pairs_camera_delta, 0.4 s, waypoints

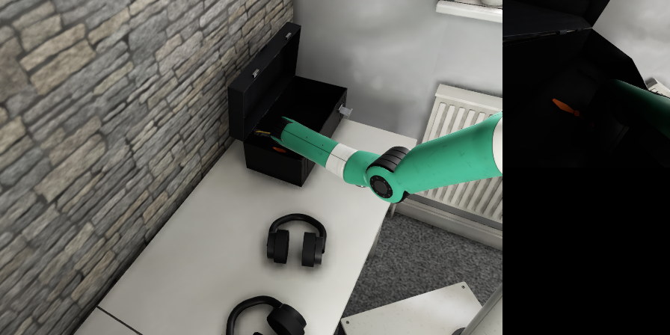R 161 -38 1418, 9 67 74, 48 -68 56, 1, tips 24 42 133, 27 72 135, 9 54 86. Camera 1035, -9 -67 -74

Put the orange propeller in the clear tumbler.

position x=-1 y=-8 z=-10 rotation rx=-0.1 ry=+0.0 rz=-0.1 grip=-1 thumb thumb_x=+1 thumb_y=+4 thumb_z=-1 index index_x=+0 index_y=-3 index_z=-1 middle middle_x=+0 middle_y=+1 middle_z=-4
